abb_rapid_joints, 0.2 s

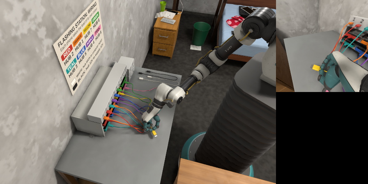R joints -6 24 96 30 -44 32, 449 -325 820, 18 43 -88, 92 -39 0, 0, tips 18 37 107, 19 52 108, 7 45 63, -10 43 56, -22 42 51. Torso joints 438. Base. Camera 874 10 1768, -45 -47 -76, -72 69 0
MoveAbsJ [-6.1,24.0,95.7,30.3,-44.5,32.1], vmax, fine, tool0;
g_MoveTo 0.0;
Set_thumb [17.7,36.9,106.6];
Set_index [19.0,51.6,108.3];
Set_middle [6.7,45.1,62.8];
Set_ring [-10.1,43.2,56.2];
Set_little [-22.2,41.9,51.2];
Set_torso [438.0];
Set_base [0.0,0.0,0.0];

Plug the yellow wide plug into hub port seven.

MoveAbsJ [-7.5,23.6,97.6,26.6,-44.6,36.7], vmax, fine, tool0;
Set_thumb [18.8,47.0,100.6];
Set_index [21.4,41.7,101.3];
Set_middle [6.6,45.2,62.9];
Set_ring [-10.2,43.3,55.9];
Set_little [-21.7,41.9,51.8];
Set_base [-0.1,0.0,0.0];
